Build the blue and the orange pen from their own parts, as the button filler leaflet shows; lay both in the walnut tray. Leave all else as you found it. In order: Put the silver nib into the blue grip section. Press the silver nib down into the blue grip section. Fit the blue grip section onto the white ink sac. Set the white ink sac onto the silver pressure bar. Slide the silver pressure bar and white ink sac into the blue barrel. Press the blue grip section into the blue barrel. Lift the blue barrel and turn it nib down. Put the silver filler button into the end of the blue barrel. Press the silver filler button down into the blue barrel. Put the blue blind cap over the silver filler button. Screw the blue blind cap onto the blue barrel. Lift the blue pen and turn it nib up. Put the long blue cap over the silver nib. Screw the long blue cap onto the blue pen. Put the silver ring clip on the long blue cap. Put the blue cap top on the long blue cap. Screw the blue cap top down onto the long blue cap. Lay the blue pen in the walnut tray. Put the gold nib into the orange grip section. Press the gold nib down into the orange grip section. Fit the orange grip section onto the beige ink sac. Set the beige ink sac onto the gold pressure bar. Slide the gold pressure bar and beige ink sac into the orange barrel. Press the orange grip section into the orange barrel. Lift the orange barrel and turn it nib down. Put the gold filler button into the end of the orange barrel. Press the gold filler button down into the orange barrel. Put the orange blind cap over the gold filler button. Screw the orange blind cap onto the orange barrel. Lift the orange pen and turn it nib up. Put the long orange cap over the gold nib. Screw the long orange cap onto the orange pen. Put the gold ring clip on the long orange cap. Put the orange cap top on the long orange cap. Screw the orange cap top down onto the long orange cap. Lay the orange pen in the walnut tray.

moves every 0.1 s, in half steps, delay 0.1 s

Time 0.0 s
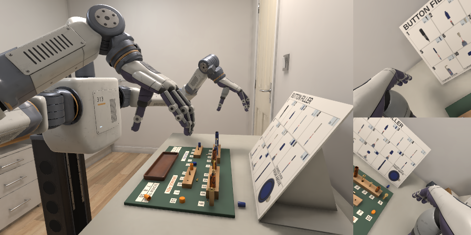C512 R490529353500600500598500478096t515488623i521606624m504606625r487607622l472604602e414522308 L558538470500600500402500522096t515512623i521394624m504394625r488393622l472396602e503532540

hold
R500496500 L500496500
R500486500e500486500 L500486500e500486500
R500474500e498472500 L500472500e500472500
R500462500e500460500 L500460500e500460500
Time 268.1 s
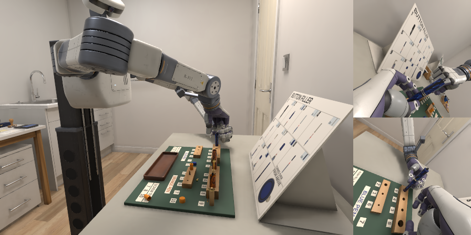C512 R531558431500600500550500586015t517525607i517568608m506543575r490540566l479539559e462489356 L540563461442500419419500558009t515464624i524441626m506440625r490457556l478459551e508515563

R505528438500494500500
R504542446500494500500e483524490
R503546462500496500500e489522494 Lt503479492i497514494m499511494
R501536482e496518499
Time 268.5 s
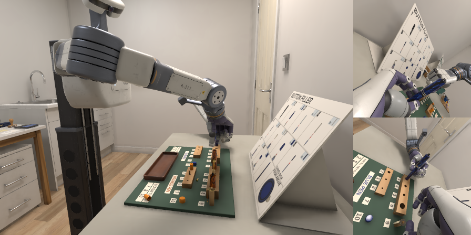C512 R531565421500600500547500588015t517525607i517568608m506543575r490540566l479539559e459493354 L540563461442500419419500558009t515464624i524441626m506440625r490457556l478459551e508515563

R499522494500498500500e502512502
R500510500
hold
hold
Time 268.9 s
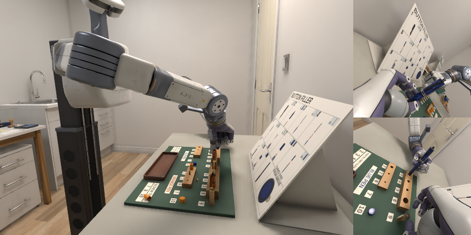C512 R532569420500600500546500589015t517525607i517568608m506543575r490540566l479539559e459495354 L540563461442500419419500558009t515465625i523442625m505441624r490457556l478459551e508515563

hold
R500504502
R500512502
R498518502
R498518502
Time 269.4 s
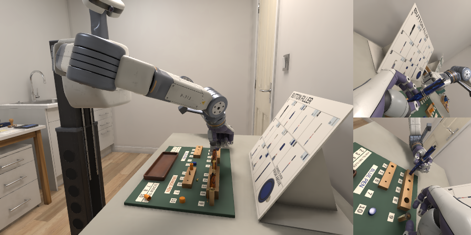C512 R531571420500600500546500589015t517525607i517568608m506543575r490540566l479539559e459496354 L540563461442500419419500558009t515465625i523442625m505441624r490457556l478459551e508515563

R500514502
R500510500 Li498513495m500509496
hold
R500502500
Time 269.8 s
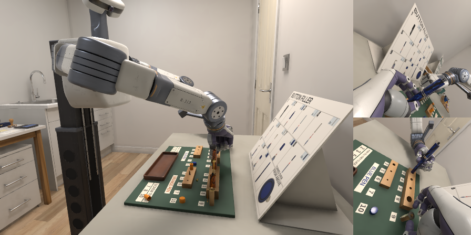C512 R531573420500600500546500589015t517525607i517568608m506543575r490540566l479539559e459498354 L540563461442500419419500558009t515465625i524442625m506441624r490457556l478459551e508515563

hold
R500500500
Rt500505500i500495500
hold
Ri500495500
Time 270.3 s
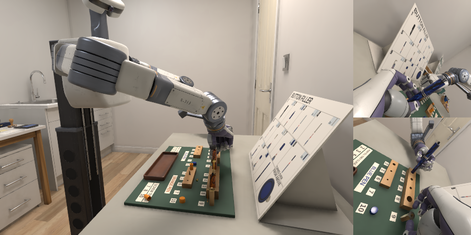C512 R531573420500600500546500589010t517529607i517565608m506543575r490540566l479539559e459498354 L540563461442500419419500558009t515465625i524442625m506441624r490457556l478459551e508515563

Ri501495500
Rt500501500i501495500
Rt500502500i501494500
Rt500503500i500494500
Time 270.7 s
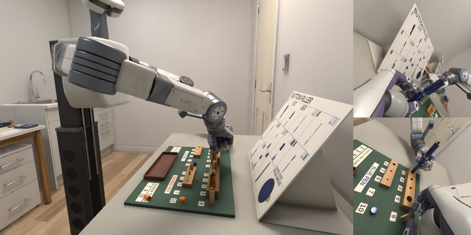C512 R531573420500600500546500589006t517531607i518560608m506543575r490540566l479539559e459498354 L540563461442500419419500558009t515465625i524442625m506441624r490457556l478459551e508515563

Rt500504500i500494500
Rt500501498i500498498m500500499r500500499
Rt501503497i501497496m500500497r500500497l500500498
Ri501497497
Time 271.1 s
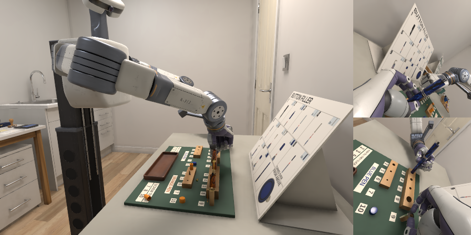C512 R531573420500600500546500589004t517532607i518557609m506543574r490540566l479539559e459497354 L540563461442500419419500558009t515465625i524442625m506441624r490457556l478459551e508515563

Rt501504499i501495498m500500497r500500497l500500497
Rt500503499m500500497r500500497
Rm500500497r500500497l500500498
Rm500500497r500500497l500501498
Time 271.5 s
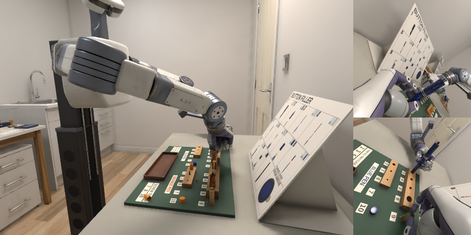C512 R531573420500600500546500589003t518533607i519558608m506543569r490540562l479539556e459498354 L540563461442500419419500558009t515465625i524442625m506441624r490457556l478459551e508515563

hold
R500500500m500500497r500501498l500501498
R500496500
R500492500
R498488500m500501498r500501498l500501499
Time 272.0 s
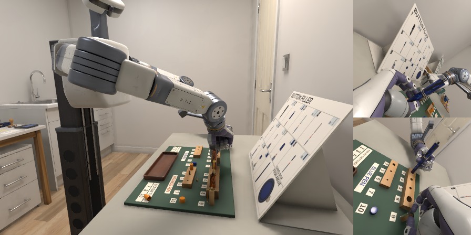C512 R531573420500600500546500589003t518533607i518558608m506543566r490541559l478541553e459497354 L540563461442500419419500558009t515465625i524442625m506441624r490457556l478459551e508515563

R496482501
R496476501
R498466502
R498456502
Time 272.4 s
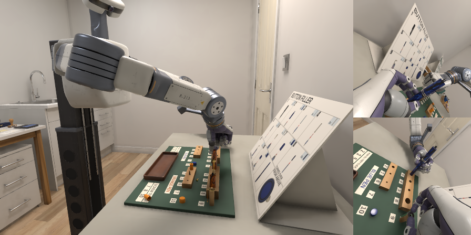C512 R531569420500600500546500589003t518533607i518558608m506544564r490542558l478541553e458496353 L540563461442500419419500558009t515465625i524442625m506441624r490457556l478459551e508515563

R499442510500504500500e499464496
R503428521500506500500e502454498
R506422543500510500500
R508422568500514500500
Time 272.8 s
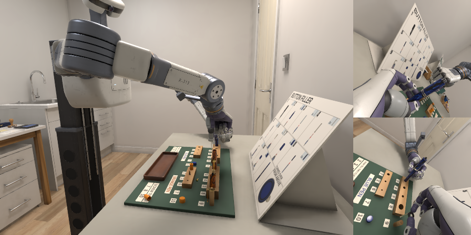C512 R531555423500600500549500587003t518533607i518558608m506544564r490542557l478541552e459487353 L540563461442500419419500558009t515465625i524442625m506441624r490457556l478459551e508515563

R511434591500516500500
R513450605500518500500e554452548
R513468609500518500500e562458561
R513480605500516500500e559466565
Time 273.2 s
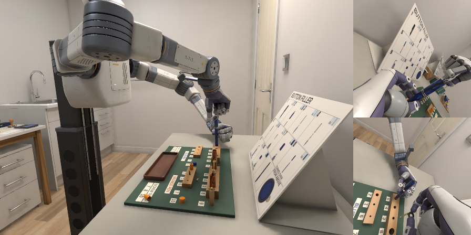C512 R533544440500600500558500582003t518533607i518558608m506544564r490542557l478541552e466479359 L540563461442500419419500558009t515465625i524442625m506441624r490457556l478459551e508515563

R509494588500510500500e550480560
R506502568500506500500e538492548
R504506541502504500500e524498532
R503508521
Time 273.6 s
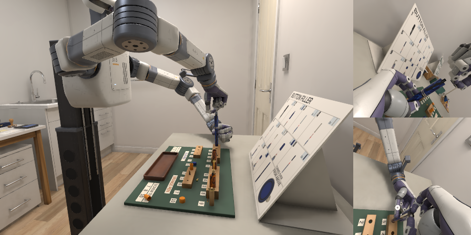C512 R535541459500600499564500577003t518533607i518558608m506544564r490542557l478541552e477474372 L540563461442500419419500558009t515465625i524442625m506441624r490457556l478459551e508515563

R501506508
hold
hold
R505498497500500502500
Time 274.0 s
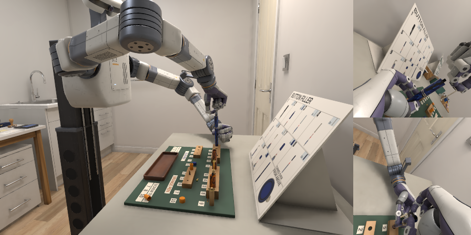C512 R535543462500600500565500576003t518533607i518558608m506544564r490542557l478541552e479475374 L540563461442500419419500558009t515465625i524442625m506441624r490457556l478459551e508515563

R511498495501500504500
R517500492503500507500
R520502491505500509500
R518500490505500509500
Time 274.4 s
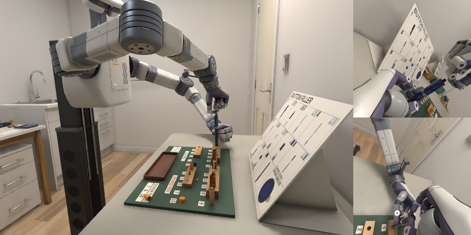C512 R537542461497600501565501576003t518533607i518558608m506544564r490542557l478541552e479476374 L540563461442500419419500558009t515465625i524442625m506441624r490457556l478459551e508515563

R511500494
hold
R502500500
hold
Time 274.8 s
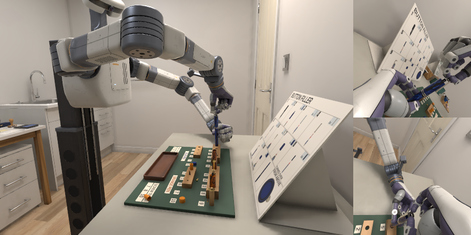C512 R539542460493600504565502576003t518533607i518558608m506544564r490542557l478541552e479478374 L540563461442500419419500558009t515465625i524442625m506441624r490457556l478459551e508515563

hold
Lt503477491m500509496
R498502500
hold
R498502500
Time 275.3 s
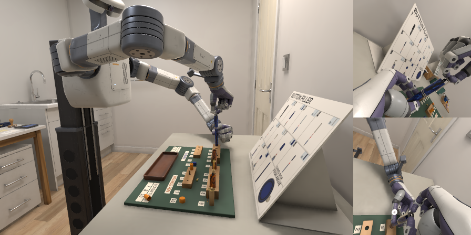C512 R540543460493600503565502576003t518533607i518558608m506544564r490542557l478541552e479478374 L540563461442500419419500558009t515465625i524442625m506441625r490457556l478459551e508515563

hold
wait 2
R498500500
hold
R498500502
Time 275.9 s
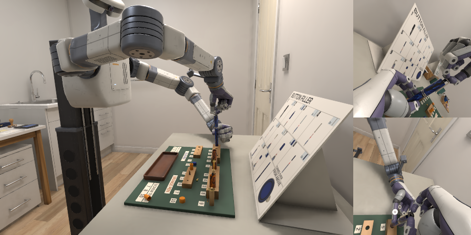C512 R539543460493600504565502576003t518533607i518558608m506544564r490542557l478541552e479478374 L540563461442500419419500558009t515465625i524442625m506441625r490457556l478459551e508515563

Rt499503498i501494497r499501500
hold
hold
hold
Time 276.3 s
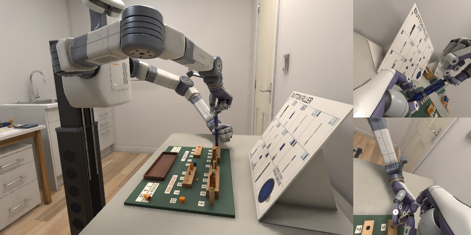C512 R539543460493600504565502576003t517533607i518558608m506544564r490542558l478541552e479478374 L540563461442500419419500558009t515465625i524442625m506441625r490457556l478459551e508515563

hold
R500502498
R500506498
R500508500
R500508500
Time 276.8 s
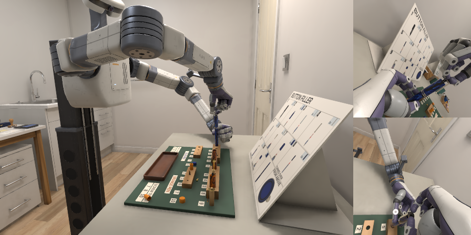C512 R539543460493600504565502576003t517533607i518558608m506544564r490542558l478542553e479478374 L540563461442500419419500558009t515465625i524442625m506441625r490457556l478459551e508515563

hold
R498506498500500502500
hold
R500506500
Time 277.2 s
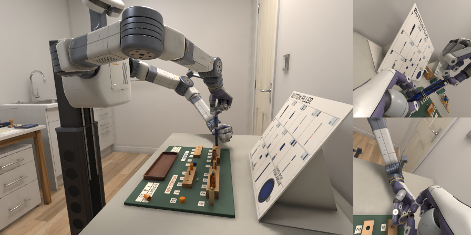C512 R539544460493600504565502576004t517532607i519557608m506544564r490542558l478542553e479479374 L540563461442500419419500558009t515465625i524442625m506441625r490457556l478459551e508515563

R500506500
hold
R498504500
R498502500
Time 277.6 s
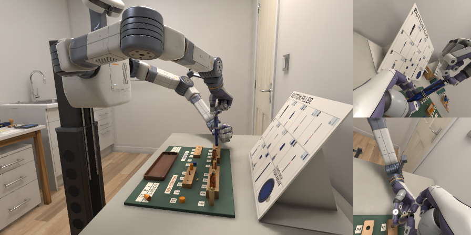C512 R539544460493600504565502576004t517532607i519557608m506544564r490542558l478542553e479479374 L540563461442500419419500558009t515465625i524442625m506441625r490457556l478459551e508515563

R498498500
R498496500
hold
Lt505477491i497514494
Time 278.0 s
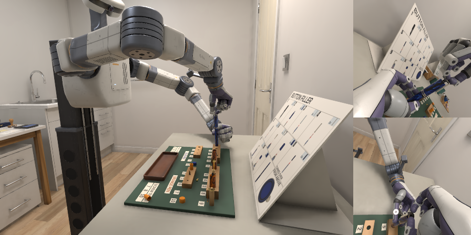C512 R539543460493600504565502576004t517533607i518557608m506544564r490542558l478541553e479479374 L540563461442500419419500558009t515465625i524442625m506441625r490457556l478459551e508515563

hold
hold
hold
hold
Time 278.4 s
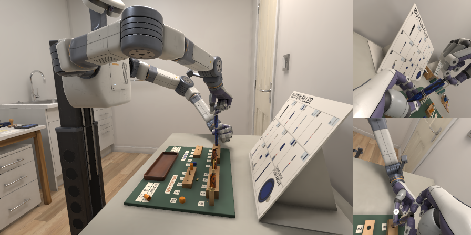C512 R539543460493600504565502576003t517533607i518557608m506544564r490542558l478542553e479478374 L540563461442500419419500558009t515465625i523442625m506441625r490457556l478459551e508515563

R502500500
hold
R504500503
R504500501
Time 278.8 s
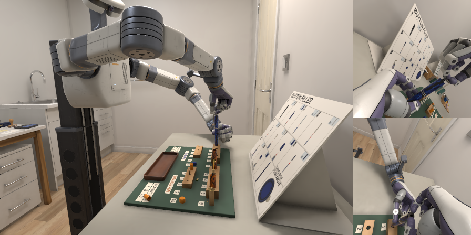C512 R539543460493600504565502576003t517533607i518557608m506544564r490542558l478542553e479479374 L540563461442500419419500558009t516465625i523442625m506441625r490457556l478459551e508515563

hold
hold
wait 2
R500502502 Lt503477492m500508497
hold
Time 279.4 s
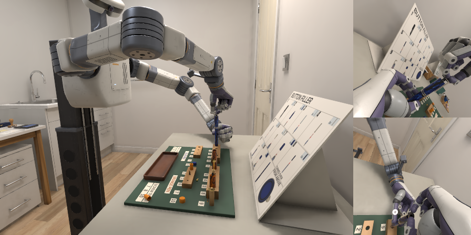C512 R539543460493600504565502576003t517533607i518557608m506544564r490542558l478542553e479479374 L540563461442500419419500558009t516465625i523442625m506441624r490457556l478459551e508515563

R500504502t500504497i501495498
R500504500
R500504500
hold
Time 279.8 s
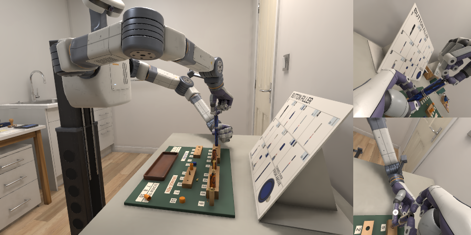C512 R539544460493600504565502576003t517533607i519557609m506544564r490542558l478542553e480479375 L540563461442500419419500558009t515465625i523442625m507441625r490457556l478459551e508515563

hold
hold
R500502500 Lt503476491i498513495
hold
R500502500
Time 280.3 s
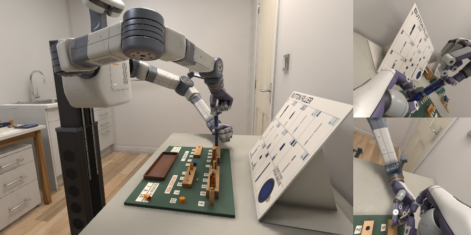C512 R539544460493600504565502576003t517533607i519558609m506544564r490542558l478542553e480479375 L540563461442500419419500558009t515465625i523442625m507441625r490457556l478459551e508515563

R500502500
hold
hold
hold
Rt500502499i500497499
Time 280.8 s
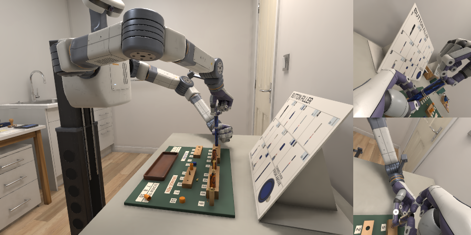C512 R539544460493600504565502576003t517533607i519558609m506544564r490542558l478542553e480479375 L540563461442500419419500558009t515465625i523442625m507441625r490457556l478459551e508515563

Rt499500500i500499500
Rt500498500i500502500
Rt500495501i500505500
Rt500490501i499512499m500499503r500500502l500500501
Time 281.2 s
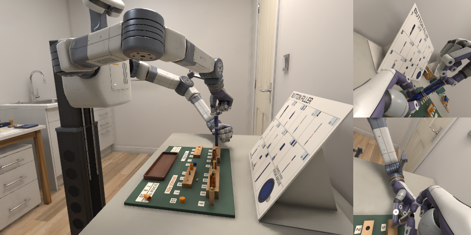C512 R539544460493600504565502576005t517532607i518558609m506544564r490542558l478542553e480479375 L540563461442500419419500558009t515465625i523442625m507441625r490457556l478459551e508515563

Rt500494500i499510499m500499506r500500503l500499504
Rt500497499i499506499m500500506r500500504l500499503
Rm500500506r500498505l501497504
Rt500501499m500500504l501499503
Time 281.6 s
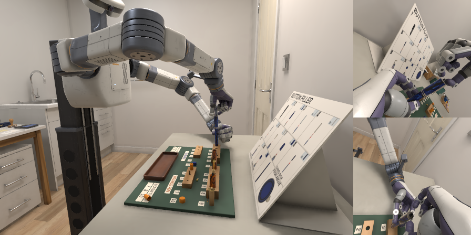C512 R539544460493600504565502576017t517525607i517569608m506544570r490542561l478541556e480479375 L540563461442500419419500558009t515465625i523442625m507441625r490457556l478459551e508515563

Rm500500503r500498503l501499503
R500498500r500500502
R500496500e500488502
R500486500r500500501e498484500
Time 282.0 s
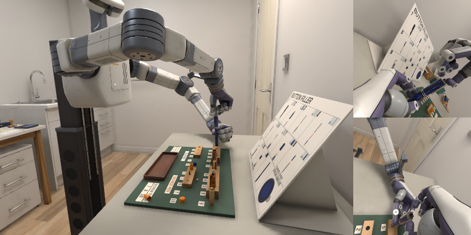C512 R539544460493600504565502576016t517525606i517569608m506544574r490540565l479539559e480479375 L540563461442500419419500558009t515465625i523442625m507441625r490457556l478459551e508515563

R500472500 Lt504476491i498513495m499509496
R500464500
R500472500
R500480500
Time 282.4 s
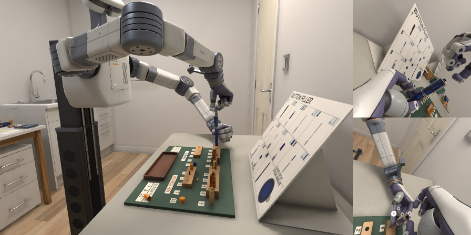C512 R539539460493600504565502576016t517526606i517569608m506544574r490540566l479539559e479476375 L540563461442500419419500558009t515465625i523442625m507441625r490457556l478459551e508515563

hold
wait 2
Rt500499501i500501502m500500501
Rt501494509i500508511m499501512
Rt501481517i501522517m498509532
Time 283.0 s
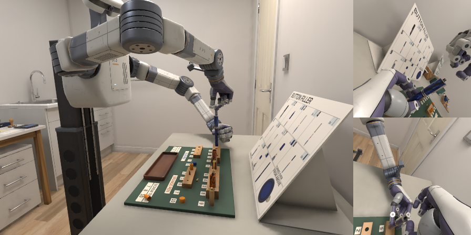C512 R539537460493600504565502576016t517525606i517569608m506544574r490540566l479539559e479475374 L540563461442500419419500558009t515465625i523442625m507441625r490457556l478459551e508515563

Rt500470516i503531513m499537547
Rt498470507i506526504m501559537
Ri506513499m502546518
Rt498491498i504505499m502529502
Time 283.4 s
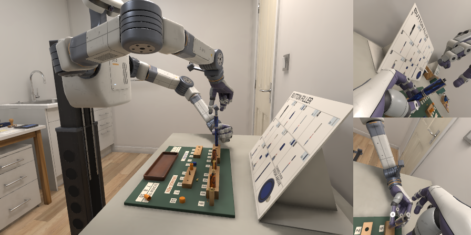C512 R539537460493600504565502576077t517497625i520601625m505576623r490540566l479539559e479475374 L540563461442500419419500558009t515465625i523442625m507441625r490457556l478459551e508515563

Rm500511499
hold
hold
hold
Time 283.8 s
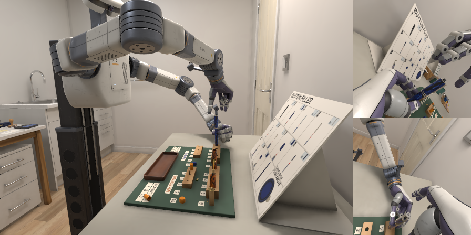C512 R539537460493600504565502576096t515487623i524606624m506606625r490540566l479539559e479475374 L540563461442500419419500558009t515465625i523442625m507441625r490457556l478459551e508515563

R494500485500498498500t500512501i500484501m500487500
R487500464498496498500
R479510436499492496500t500515501i500487500m500487500
R472522417499488496500t500513500i500488500m500488500e452518441
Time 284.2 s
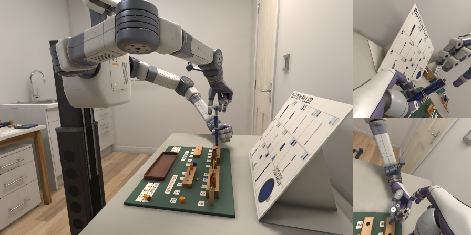C512 R538537455494600503563502577079t515498624i524591625m506594625r490540566l479539559e477476372 L540563461442500419419500558009t515465625i523442625m507441625r490457556l478459551e508515563

R468546413497484493500t500513500i500487500m500488500e444528437
R471564421497484493500t500512500i500487500m500488500e451538448
R478576442499486496500t500511500i500488500m500488500e465544465
R489570464499488496500t500510500i500488500m500488500
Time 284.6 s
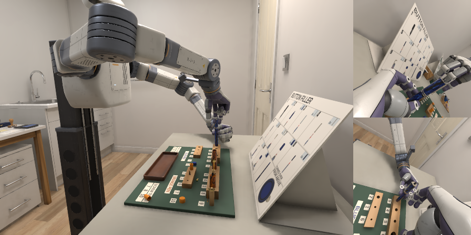C512 R532548438498600501555500584050t515514624i524577625m506580625r490540566l479539559e466482359 L540563461442500419419500558009t515465625i523442625m507441625r490457556l478459551e508515563

R495558481t500509500i500495500m500489500
R497536492t500509500i500495500m500495500
R498516500t500503500i500498500m500496500
Rt500504500
